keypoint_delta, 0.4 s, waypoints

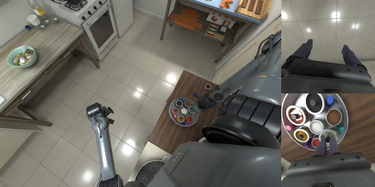R 403 837 197, 0 100 0, 76 0 65, 15. L -241 792 130, 0 100 0, -69 0 -72, 94. Base. Camera 940, 0 93 36, 100 0 0

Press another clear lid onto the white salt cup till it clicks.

R452507499505501504496501496 L500500500 B500500500
